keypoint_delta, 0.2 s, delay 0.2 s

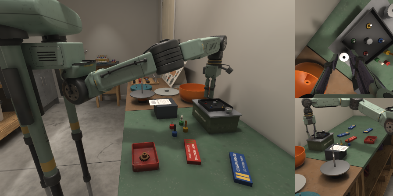R 324 253 740, 0 100 0, -65 0 -76, 34. Base. Camera 382, -1 35 94, 100 2 0

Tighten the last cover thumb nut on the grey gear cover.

R500501501456500512544500487
